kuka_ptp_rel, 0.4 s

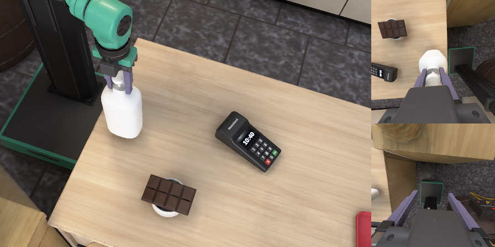R joints 92 19 -77 82 -90 104 -117, 416 9 302, 0 0 -100, 0 -100 0, 80. L joints 44 130 -56 139 106 -67 14, 263 426 231, 0 0 -100, 0 -100 0, 32. Torso joints 840. Camera 729 685 1063, -45 -9 -89, -31 95 6

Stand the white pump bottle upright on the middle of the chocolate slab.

R: PTP_REL {A1 0.03, A2 -0.38, A3 -0.09, A4 -0.51, A5 -0.07, A6 0.00, A7 -0.14}
L: PTP_REL {A1 3.41, A2 1.78, A3 7.33, A4 -2.22, A5 7.73, A6 -8.43, A7 -2.37}
L: GRIP(0.0)
